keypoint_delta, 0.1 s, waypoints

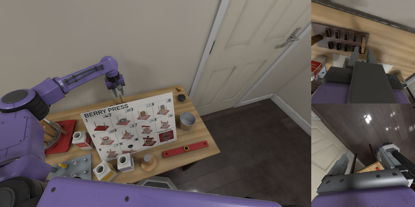R 706 368 260, 0 100 0, -15 0 -99, 94. L -222 582 494, 0 100 0, 93 0 36, 28. Base. Head 6 54. Camera 722, 0 81 58, 100 0 0

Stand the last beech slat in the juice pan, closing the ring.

R499500500 L500501499499499501498499502 B500500499 E499499
